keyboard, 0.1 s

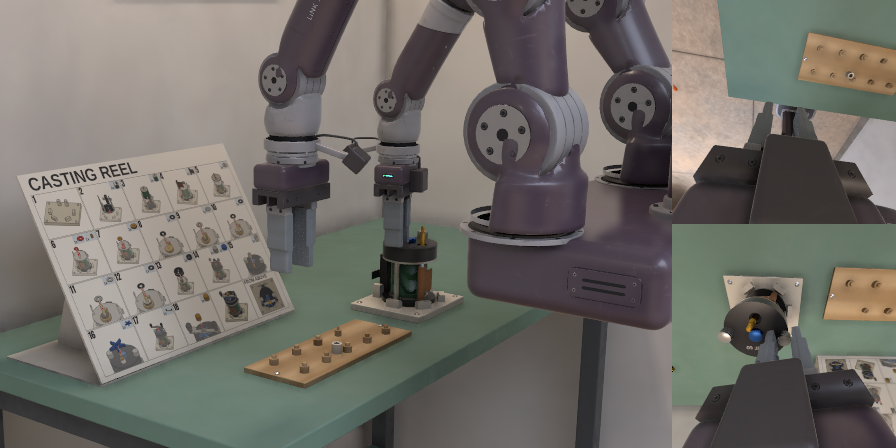R 103 372 1638, 1 100 -1, -38 0 -93, 23. L -51 315 1255, 0 100 0, 59 0 81, 32. Base. Camera 1348, 0 21 98, 100 -1 0

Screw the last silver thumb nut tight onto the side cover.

R> q11 z9
